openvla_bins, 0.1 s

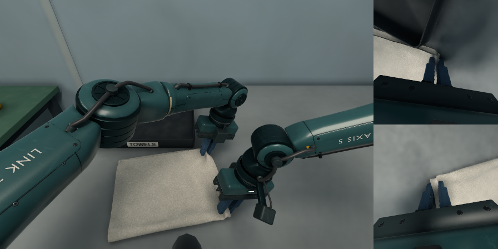R 94 200 443, -26 78 57, -94 -9 -32, 13. L 59 84 580, -26 78 57, 94 8 32, 7. Base. Head 0 40. Camera 1254, 0 -77 -64

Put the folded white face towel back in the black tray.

128 128 128 128 128 128 22 128 129 128 128 128 128 13 128 128 128 128 128
